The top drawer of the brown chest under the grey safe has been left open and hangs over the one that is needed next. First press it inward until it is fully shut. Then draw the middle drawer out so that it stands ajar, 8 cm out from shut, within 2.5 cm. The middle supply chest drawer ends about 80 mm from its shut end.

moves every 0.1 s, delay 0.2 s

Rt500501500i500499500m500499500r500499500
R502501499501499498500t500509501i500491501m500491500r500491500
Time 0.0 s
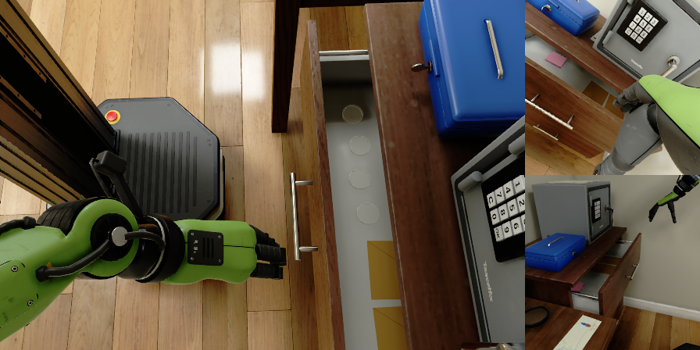C571 R486643274500600500600500503096t515488623i521606624m504606625r487607622e420546236

R504504498502498496500t500511501i500487501m500488500r500488500
R508508497504497492500t500515501i500486501m500488500r500488500
R511513496505495488500t500513500i500488500m500488500r500488500
R514516496506494485500t500513500i500488500m500488500r500488500
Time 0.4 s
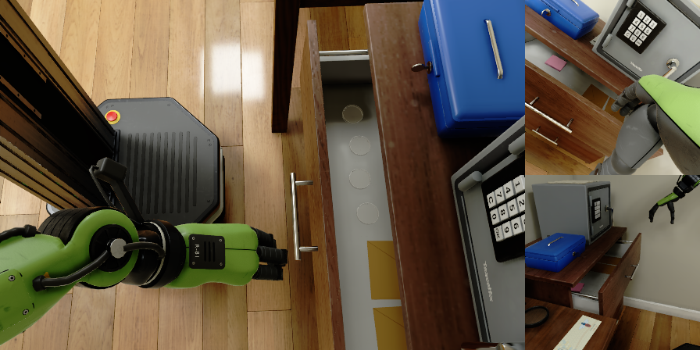C571 R488645274506600503600494505080t515499624i521593625m504595625r488595622e414552237

R515518496506494483500t500513500i500489500m500488500r500488500
R515518497505495481500t500506500i500495500m500489500r500489500
R514518497504496481500t500504500i500495500m500495500r500495500
R512517497503497481500t500503500m500496500r500496500
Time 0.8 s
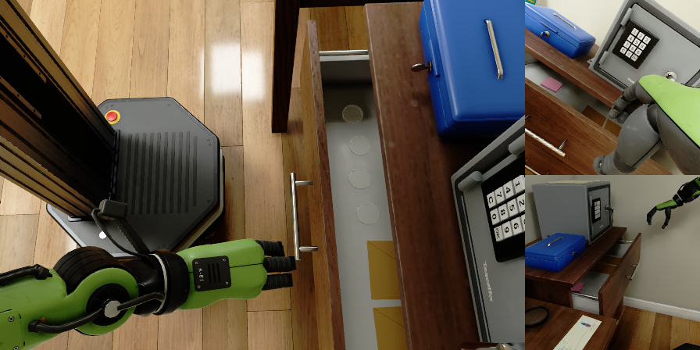C571 R495652272529595512595470512051t515514624i521580626m504581625r488581622e400572246

R511517497503497481500i500497500m500498500
R510516497502498480500t500504500i500497500m500497500
R509515497501498480500t501513498i500492499m500495499
R508514498501499481500t500501500i500499500m500499500
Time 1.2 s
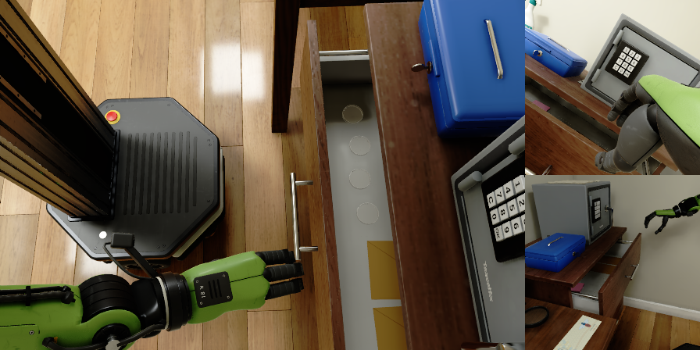C571 R501658271553583518582445514045t515517624i521577626m504577625r488577622e397590259

R507513498500501482500t500498500i500502500m500501500
R506512498500501485500
R504508499500501489500
R503505500500501494500
